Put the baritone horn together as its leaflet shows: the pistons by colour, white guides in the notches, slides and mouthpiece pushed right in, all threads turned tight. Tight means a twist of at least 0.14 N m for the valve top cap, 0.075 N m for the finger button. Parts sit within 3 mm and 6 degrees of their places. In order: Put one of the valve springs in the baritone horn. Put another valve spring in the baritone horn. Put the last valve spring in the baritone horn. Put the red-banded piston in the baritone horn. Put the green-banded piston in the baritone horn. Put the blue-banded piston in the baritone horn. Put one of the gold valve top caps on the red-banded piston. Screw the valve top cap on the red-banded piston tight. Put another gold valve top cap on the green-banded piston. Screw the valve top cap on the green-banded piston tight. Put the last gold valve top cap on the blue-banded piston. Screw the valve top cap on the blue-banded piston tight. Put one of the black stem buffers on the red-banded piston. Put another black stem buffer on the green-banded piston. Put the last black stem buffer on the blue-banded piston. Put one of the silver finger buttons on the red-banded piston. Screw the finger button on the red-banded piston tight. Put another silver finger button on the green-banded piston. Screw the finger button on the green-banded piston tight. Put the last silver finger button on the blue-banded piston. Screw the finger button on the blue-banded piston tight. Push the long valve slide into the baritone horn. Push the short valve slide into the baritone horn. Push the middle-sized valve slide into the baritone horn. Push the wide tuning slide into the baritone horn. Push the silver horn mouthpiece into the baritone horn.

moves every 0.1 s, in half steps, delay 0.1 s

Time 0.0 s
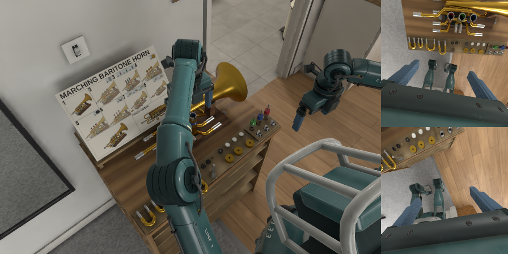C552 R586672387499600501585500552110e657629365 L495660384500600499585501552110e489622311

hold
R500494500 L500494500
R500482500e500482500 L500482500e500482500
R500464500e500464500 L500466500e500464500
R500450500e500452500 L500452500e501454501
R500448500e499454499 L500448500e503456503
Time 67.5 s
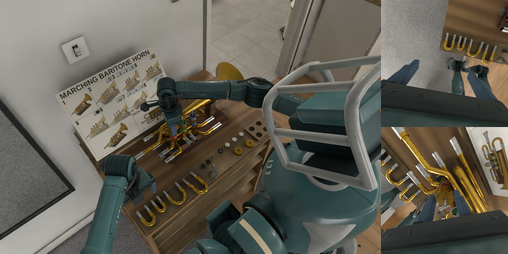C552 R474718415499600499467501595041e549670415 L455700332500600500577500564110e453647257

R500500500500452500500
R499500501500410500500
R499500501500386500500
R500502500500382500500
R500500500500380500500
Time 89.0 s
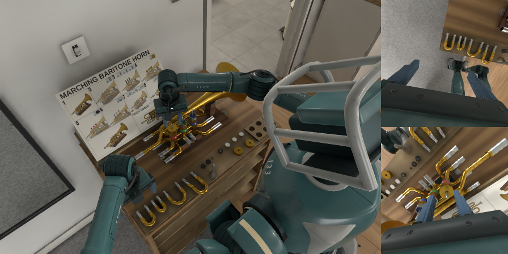C552 R476710415499600499403499477042e551664417 L455700332500600500577500564110e453647257

R572522501499410499500
R579546500499400499500
R579552497499400499500
R579552497499400499500
R582554497499400499500
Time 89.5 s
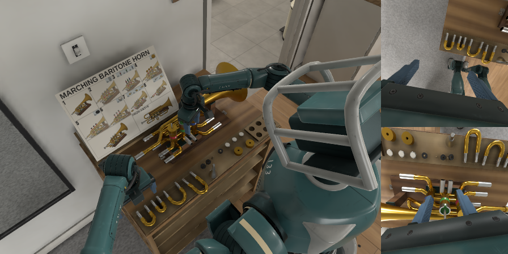C552 R496716415499600499455499411054e567668430 L455700332500600500577500564110e453647257

R581554499499400499500
R581552499499398499500
R578552499499398499500
R579552497499400499500
R579554497499400499500
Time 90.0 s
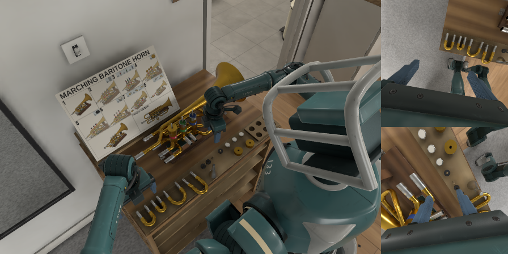C552 R517730414500600500542500409054e586674438 L455700332500600500577500564110e453647257

R581552499499398501500
R578550499499398501500
R578548499500402500500
R567544498499416499500
R554536499499432499500
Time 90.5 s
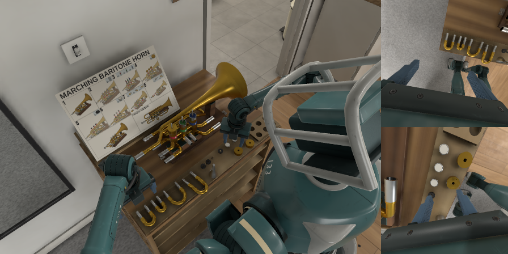C552 R537743414499600500597501476054e604677441 L455700332500600500577500564110e453647257

R530520500500460500500
hold
R501500499500498500500
R500500500
hold
hold
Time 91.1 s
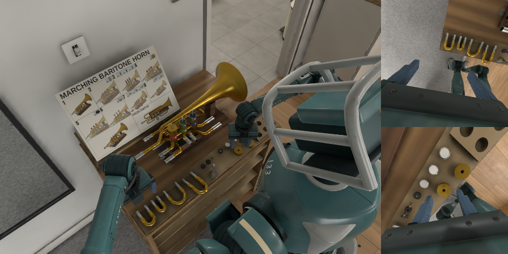C552 R542747414499600500600501500054e611677441 L455700332500600500577500564110e453647257

hold
hold
R497500500
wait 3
R500522500
R500544500
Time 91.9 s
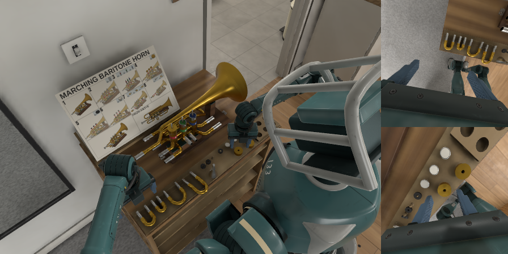C552 R542747414499600500600501500054e610677441 L455700332500600500577500564110e453647257

R500552500
R500544500
R500528500
hold
hold
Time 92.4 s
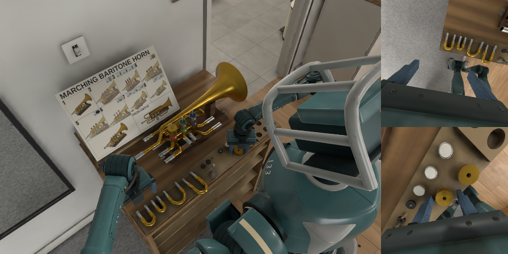C552 R542757414499600500600501500054e609682440 L455700332500600500577500564110e453647257

R500498500500500500478
hold
hold
hold
hold
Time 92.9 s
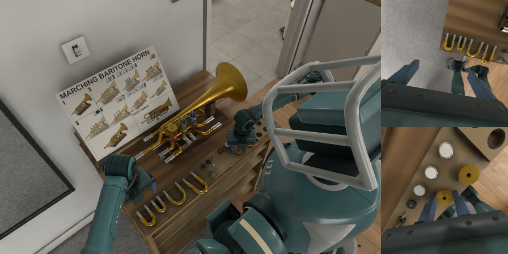C552 R542757414499600500600501500037e609682440 L455700332500600500577500564110e453647257

hold
R500500500500500500493
R500500500500500500504
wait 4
R499468501
R494432503500498500500
R484406504500492500500
R472398505499482499500
R453402508499470499500
